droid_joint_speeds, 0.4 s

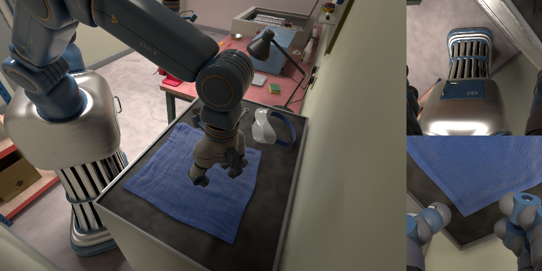R joints 38 29 -11 68 -8 67 -56, 392 -606 147, 3 -1 -100, 98 18 3, 43, tips 0 -34 116, 15 32 118, -15 32 118. L joints -37 37 -3 85 -15 70 132, 444 -62 222, 0 0 -100, 0 -100 0, 115, tips 0 72 116, 15 -71 117, -15 -71 117. Torso joints 259. Camera 249 -846 510, 29 67 -68, 93 -36 5

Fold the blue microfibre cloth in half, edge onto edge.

[0.12, 0.26, -0.12, -0.36, 0.18, 0.07, 0.51, 0.62, 0.000, 0.000, 0.000, 0.000, 0.000, 0.000, 0.000, 0.000, 0.000, 0.00, 0.00, 0.00, 0.00, 0.00, 0.00, 0.00, 0.00, 0.000, 0.000, 0.000, 0.000, 0.000, 0.000, 0.000, 0.000, 0.000, 0.000]
